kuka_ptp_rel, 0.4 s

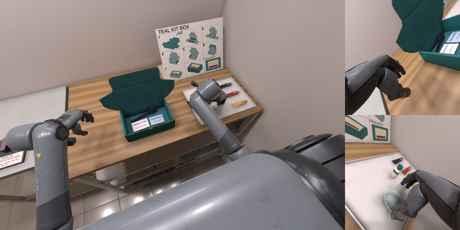R joints -4 19 -8 109 -19 -98 82, 460 -391 905, 1 1 -100, 25 -97 -1, 78, tips 16 -1 123, 28 94 125, 6 94 124, -13 40 66. L joints -3 13 -6 123 24 -73 -12, 522 211 962, 14 -5 -99, -89 43 -15, 40, tips 17 -19 123, 26 -75 125, 6 -75 124, -15 -75 121. Torso joints 756. Base. Camera 115 -26 1497, 51 -20 -84, -36 -93 0

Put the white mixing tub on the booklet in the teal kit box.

R: PTP_REL {A1 0.29, A2 -1.33, A3 -1.02, A4 -0.88, A5 -1.49, A6 -0.79, A7 2.09}
R: GRIP(78.4)
L: PTP_REL {A1 -0.02, A2 -0.02, A3 -0.07, A4 0.07, A5 -0.10, A6 -0.02, A7 0.05}
L: GRIP(39.9)
